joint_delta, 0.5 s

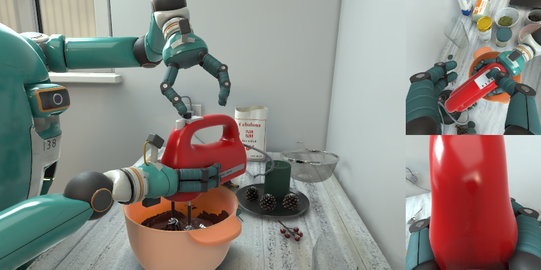R joints 9 53 -14 129 -137 15 -85, 466 -168 958, 77 63 -10, 64 -77 1, 70, tips 0 -43 146, 12 43 147, -12 45 147. L joints 101 26 -54 91 -101 71 -97, 473 -184 1097, 21 -60 -77, -97 -4 -24, 60, tips 0 40 146, 12 -38 146, -12 -38 147. Torso joints 462. Base. Camera 388 -770 1195, 14 95 -27, 99 -15 0

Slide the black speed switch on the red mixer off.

R499499501501499499500485t500543486i500466492m500465493 L491518508481517499458499t500500500i500500500m500500500 B500500500
